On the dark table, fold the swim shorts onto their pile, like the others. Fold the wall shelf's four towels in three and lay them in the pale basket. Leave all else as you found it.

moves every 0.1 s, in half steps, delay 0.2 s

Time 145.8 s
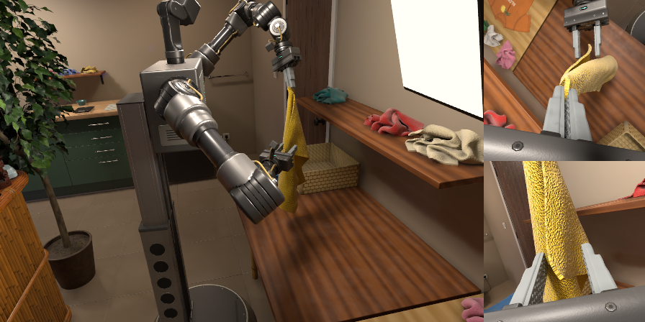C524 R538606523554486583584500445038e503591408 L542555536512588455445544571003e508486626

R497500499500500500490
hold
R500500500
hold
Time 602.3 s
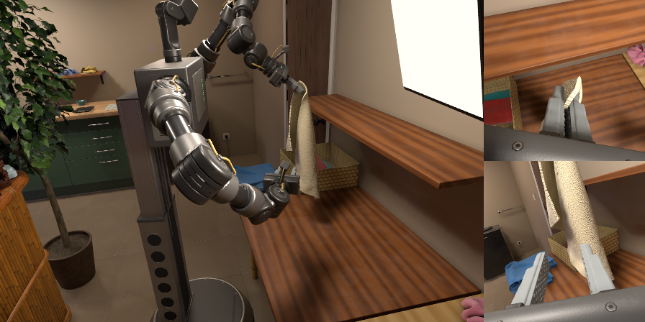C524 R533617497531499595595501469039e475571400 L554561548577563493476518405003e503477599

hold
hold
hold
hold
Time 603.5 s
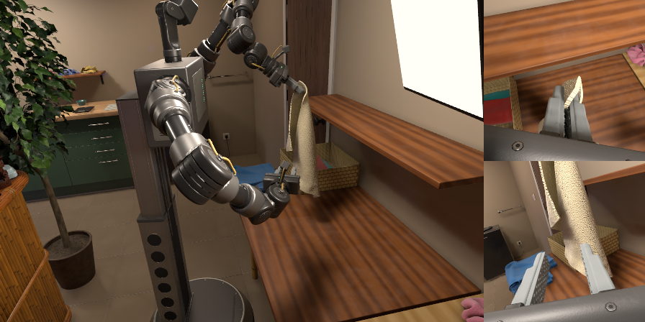C524 R533617497531499595595501469039e475571400 L554561548577563493476518405003e503477599

hold
hold
hold
hold
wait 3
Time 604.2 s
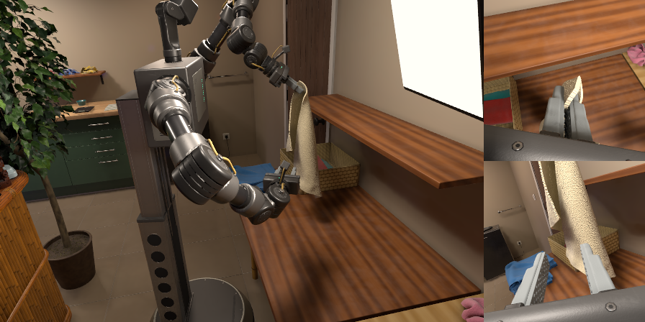C524 R533617497531499595595501469039e475571400 L554561548577563493476518405003e503477599

hold
hold
hold
hold
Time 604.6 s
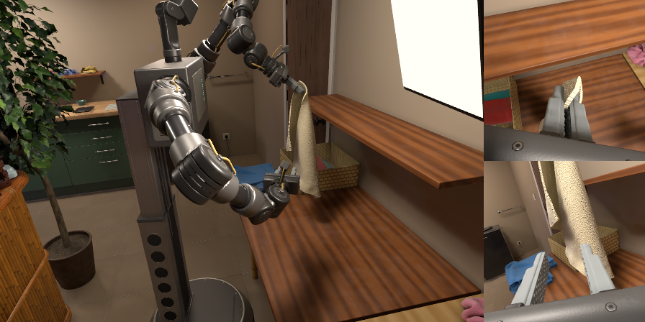C524 R533617497531499595595501469039e475571400 L554561548577563493476518405003e503477599

hold
hold
hold
hold
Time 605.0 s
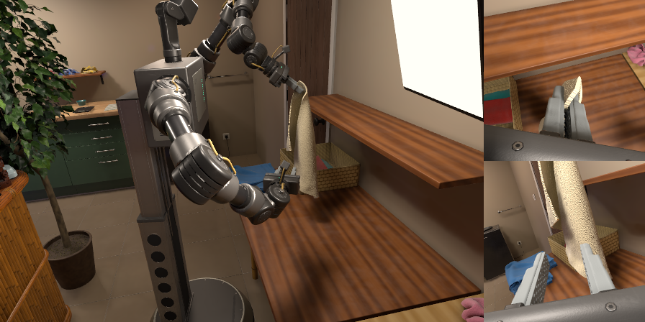C524 R533617497531499595595501469039e475571400 L554561548577563493476518405003e503477599

hold
hold
hold
hold
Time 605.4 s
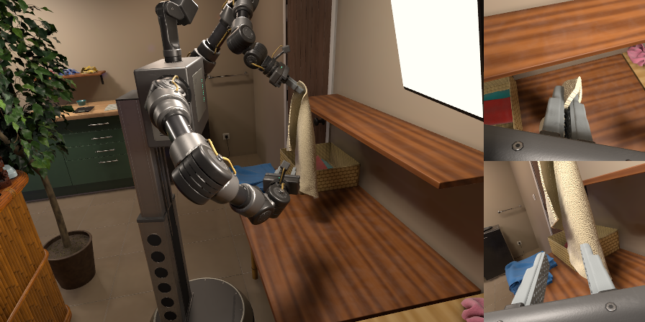C524 R533617497531499595595501469039e475571400 L554561548577563493476518405003e503477599

hold
hold
hold
hold
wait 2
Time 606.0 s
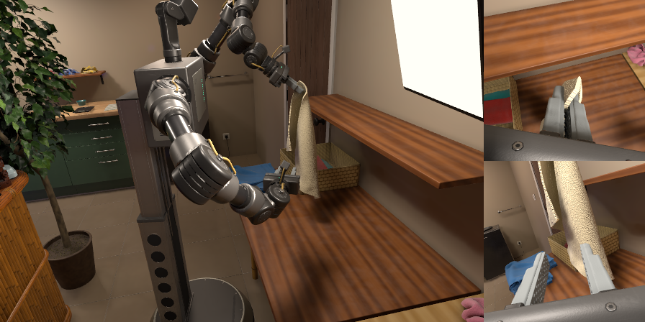C524 R533617497531499595595501469039e475571400 L554561548577563493476518405003e503477599

hold
hold
hold
hold
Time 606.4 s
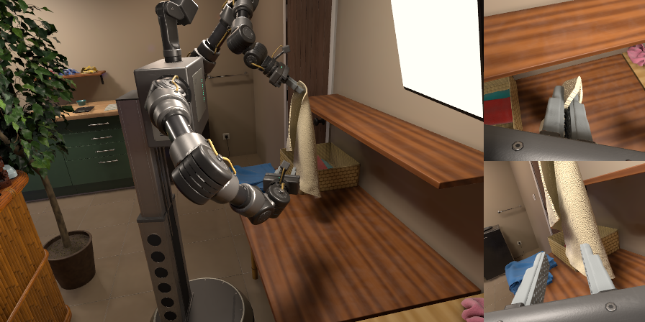C524 R533617497531499595595501469039e475571400 L554561548577563493476518405003e503477599

hold
hold
hold
hold
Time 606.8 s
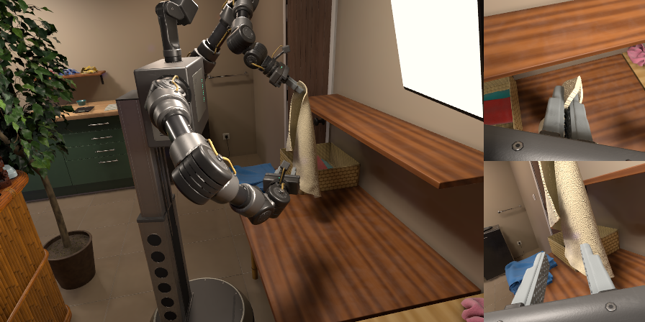C524 R533617497531499595595501469039e475571400 L554561548577563493476518405003e503477599

R495494527502510499500
R492486551504522498496
R487482564505528497500e512530514
R488482562506530495494
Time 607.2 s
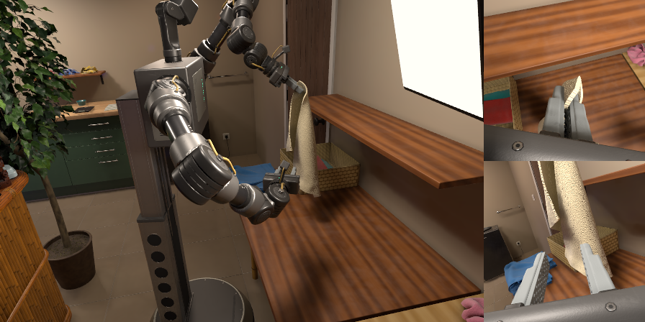C524 R533617499533499594595500467039e475572401 L554561548577563493476518405003e503477599

R489484563507528496500
R489484559505526497500
R492490538504518498500
hold
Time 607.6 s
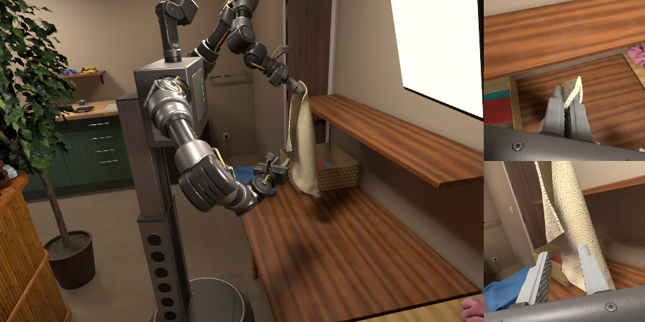C524 R531613511550494586586500450033e477580404 L554561549577563493476518405003e503477599

hold
hold
R500500500
hold
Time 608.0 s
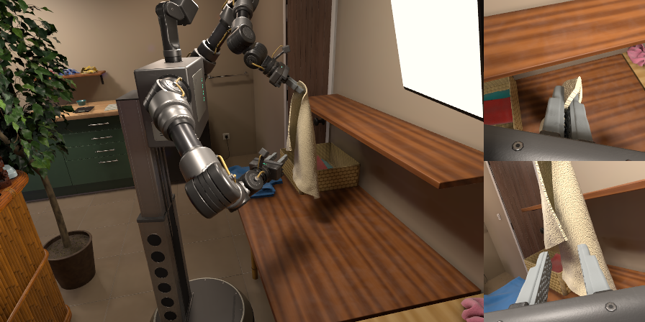C524 R530612516557493582582500443033e478585407 L554561549577563493476518405003e503477599

hold
hold
hold
hold
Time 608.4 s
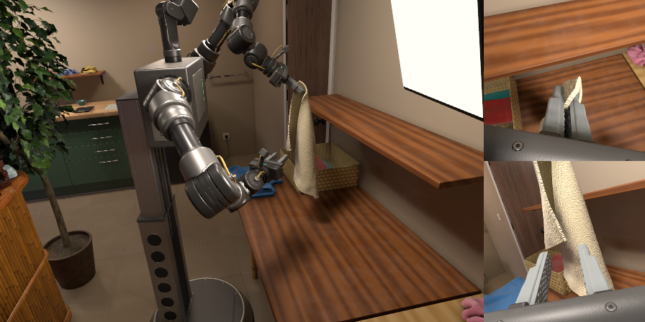C524 R530612516557493582582500443033e478585407 L554561548577563493476518405003e503477599

hold
hold
hold
hold
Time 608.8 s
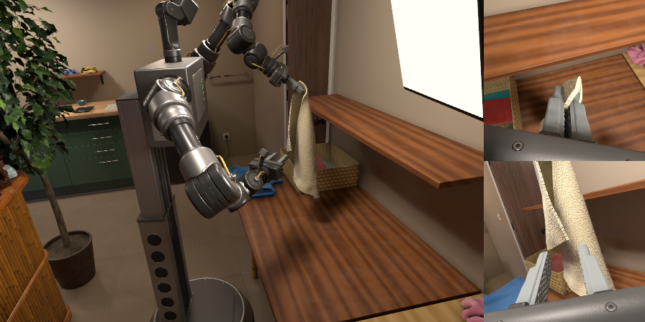C524 R530612516557492582582500443033e478585407 L554561548577563493476518405003e503477599

hold
hold
hold
hold
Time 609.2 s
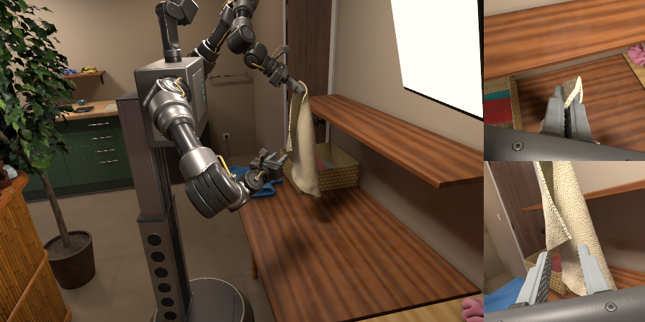C524 R530612516557492582582500443033e478585407 L554561548577563493476518405003e503477599

hold
hold
hold
R507500510500490500500
R517500521502478499497
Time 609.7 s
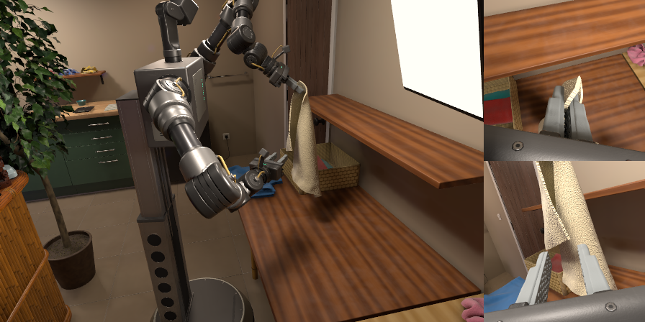C524 R530612516557492582582500443033e478585407 L554561548577563493476518405003e503477599

R523498524502472499500
R526500525502472499500
R523500524500472500500
R521500525500472500500
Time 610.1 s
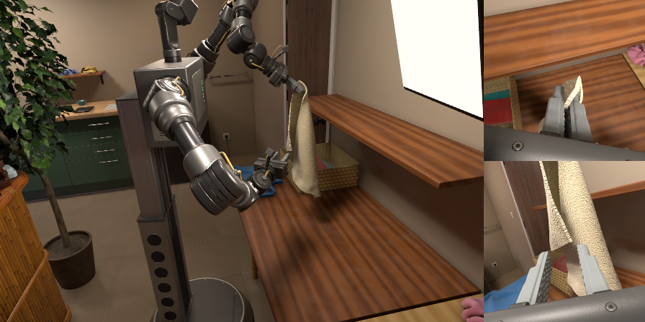C524 R532612519547491588588500453030e483583409 L554561548578563493476518405003e503477599

R520500523502472499500e546486526 L498498501
R520500523502472499500e546492531
R520500523502472499497e545494531
R520500522500474500500
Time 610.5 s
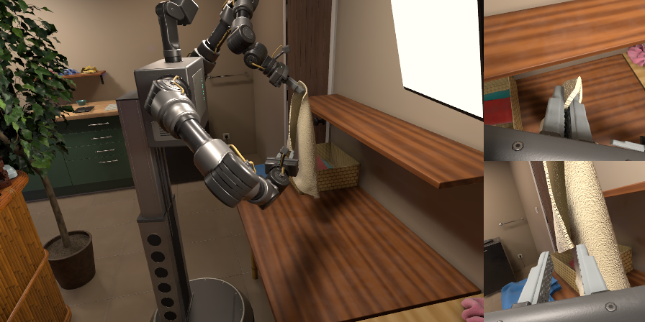C524 R537612524529490595596500471030e491581413 L554561548578563493476518405003e503477599

R513500513500482500500
hold
hold
hold
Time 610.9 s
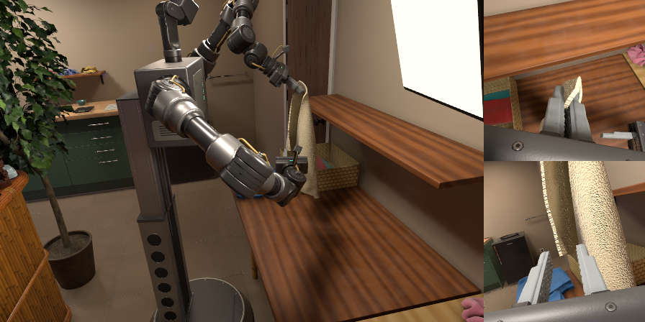C524 R541612528512489599599500488030e498580418 L555561549577563493476518405003e503477599

hold
hold
hold
hold
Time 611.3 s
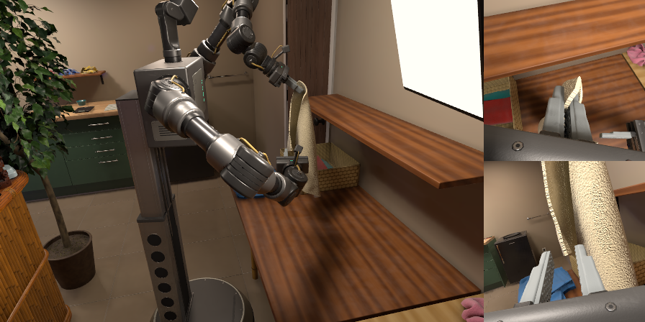C524 R541612528512489599599500488027e499580418 L554560548578563493476518405003e503477599

hold
hold
hold
hold
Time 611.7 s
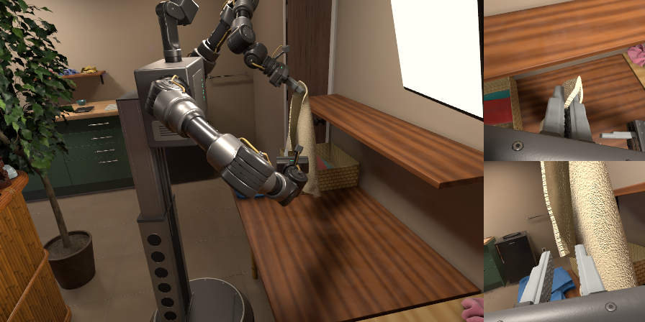C524 R541612528512489599599500488027e499580418 L554561549577563493476518405003e503477599

hold
hold
hold
hold
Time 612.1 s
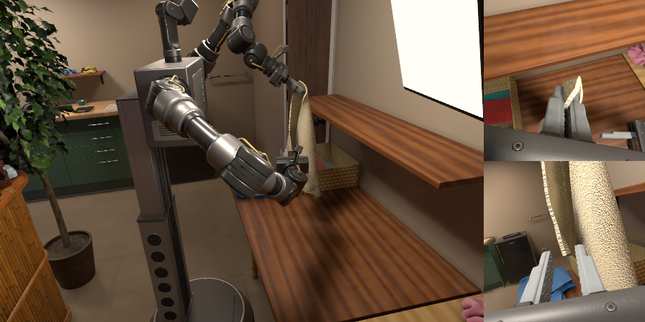C524 R541612528512489599599500488027e499580418 L554561549577563493476518405003e503477599

hold
hold
hold
hold
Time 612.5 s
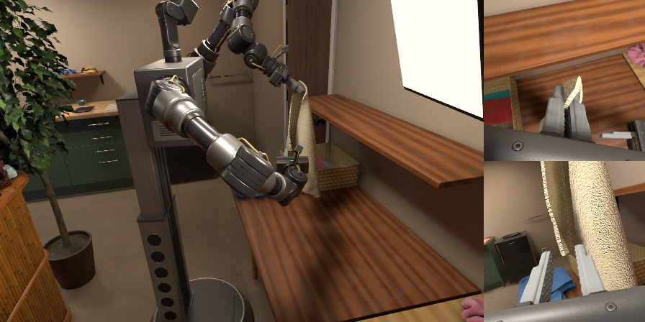C524 R541612528512489599599500488027e499580418 L554561549577563493476518405003e503477599

hold
hold
hold
hold
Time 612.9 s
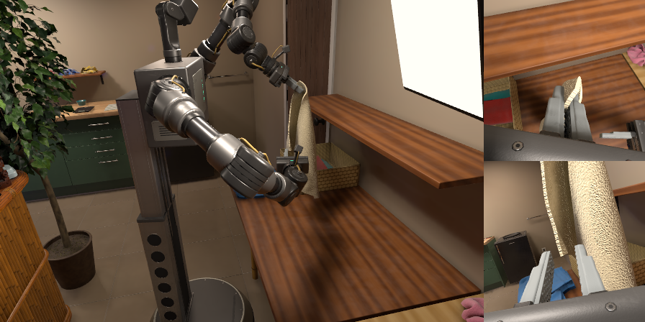C524 R541612528512489599599500488027e499580418 L554561549577563493476518405003e503477599

hold
hold
hold
hold
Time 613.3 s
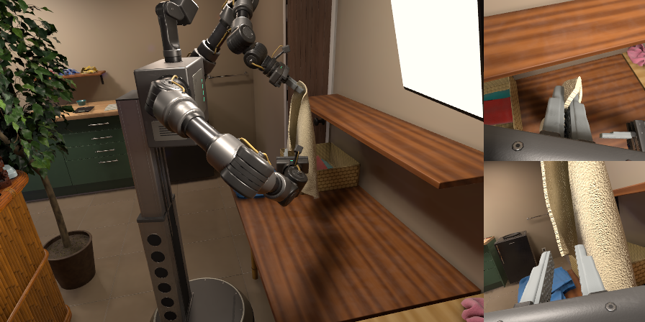C524 R541612528512489599599500488027e499580418 L554561549577563493476518405003e503477599

hold
R503498519
R506496535
R506496544
R506496544
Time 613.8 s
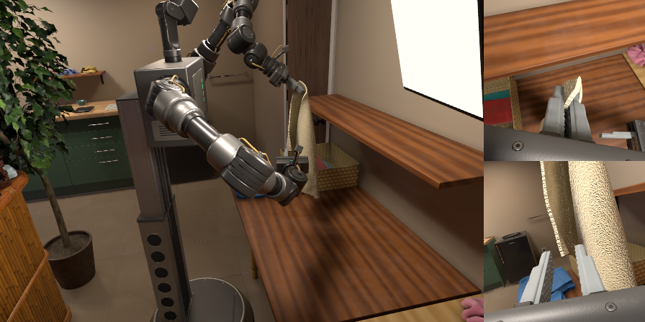C524 R541612529512489599599500488027e499580419 L554561548577563493476518405003e503477599

R508496543
R507496541
R504498527
hold
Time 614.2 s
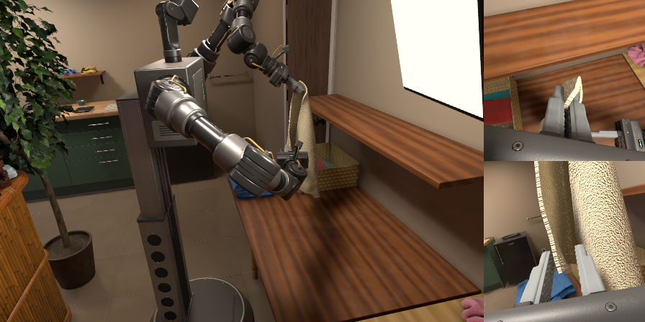C524 R542611538511489599599500488027e503582424 L554561549577563493476518405003e503477599

hold
hold
hold
hold
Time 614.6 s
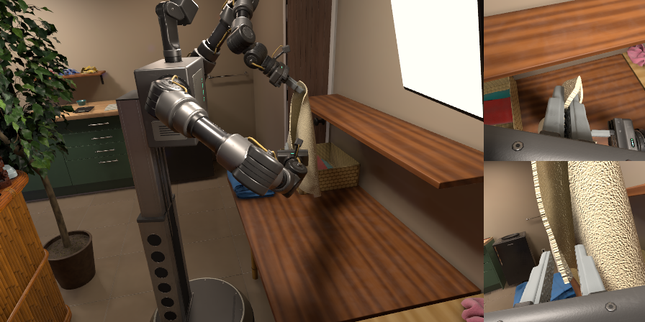C524 R543611541512489599599500488027e505583426 L554561549577563493476518405003e503477599

R498500501500500500492
hold
hold
hold
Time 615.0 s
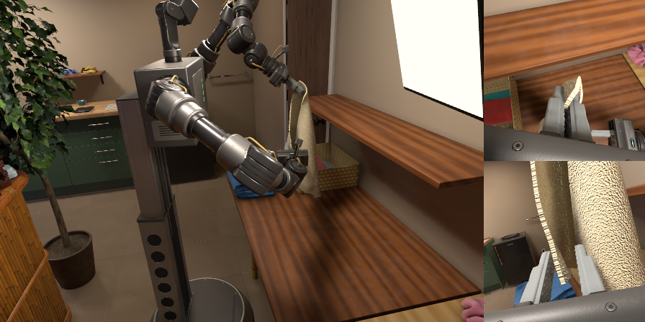C524 R543611541512489599599500488027e505583426 L554561549577563493476518405003e503477599

hold
hold
hold
hold
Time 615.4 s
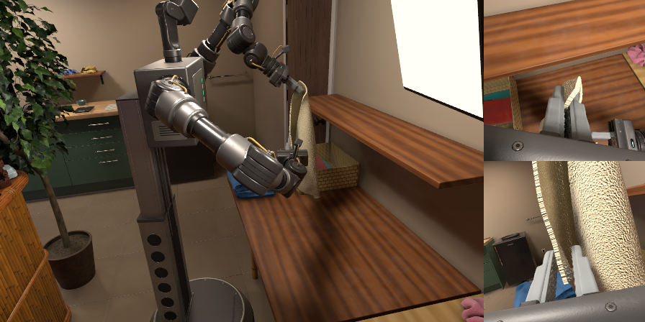C524 R543611541512489599599500488019e505583426 L554561549577563493476518405003e503477599

hold
hold
hold
hold
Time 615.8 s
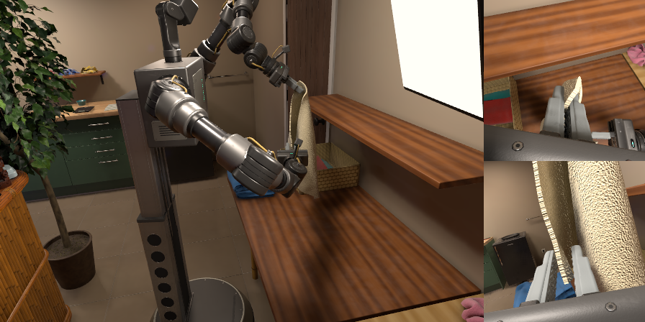C524 R543611541512489599599500488019e505583426 L554561549577563493476518405003e503477599

hold
hold
hold
hold
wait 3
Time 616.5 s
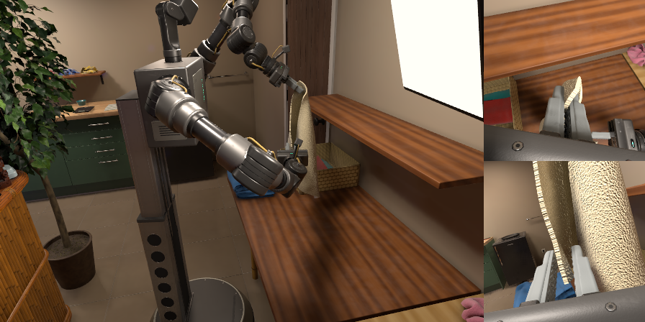C524 R543611541512489599599500488019e505583426 L554561549577563493476518405003e503477599

hold
hold
hold
hold
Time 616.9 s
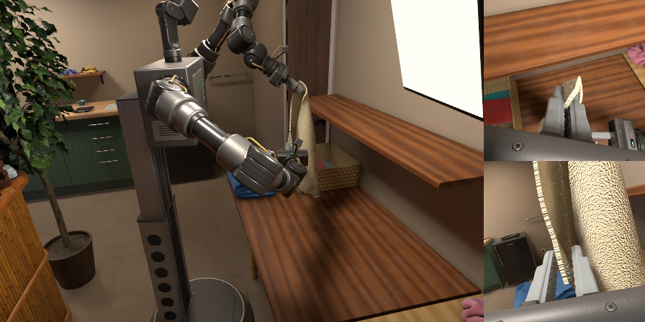C524 R543611541512489599599500488019e505583426 L554561549577563493476518405003e503477599

hold
hold
hold
hold
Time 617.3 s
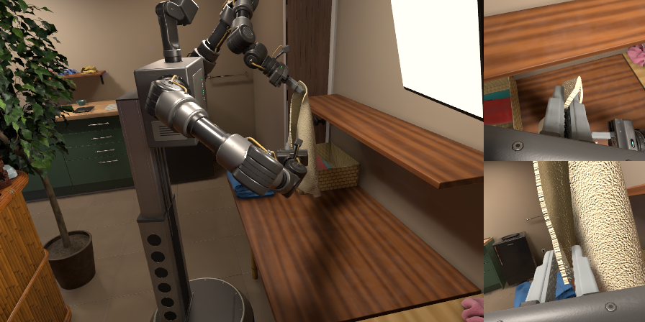C524 R543611541512489599599500488019e505583426 L554561549577563493476518405003e503477599

hold
hold
hold
hold
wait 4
